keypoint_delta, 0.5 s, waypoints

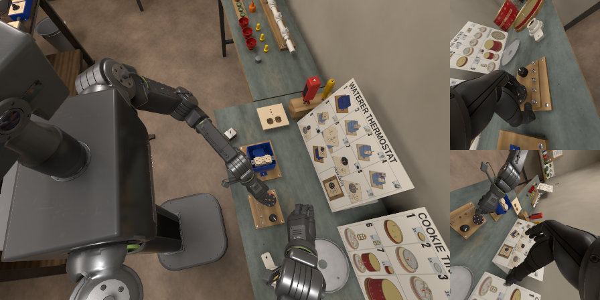R 169 639 50, 50 87 6, -12 0 99, 81, tips 13 -10 103, 18 89 104, 3 90 105, -11 90 102, -24 88 86. L 74 914 198, 10 99 8, -66 0 75, 10, tips 14 -24 91, 15 -55 91, 5 -37 62, -8 -34 56, -18 -32 50. Base. Camera 953, -5 92 40, 100 6 0

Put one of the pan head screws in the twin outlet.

R500500500500500500500500500t500500500i500500500m500500500r500500500l500500500 L500521499503501497497501505t500500500i500500500m500500500l500500500 B500500500
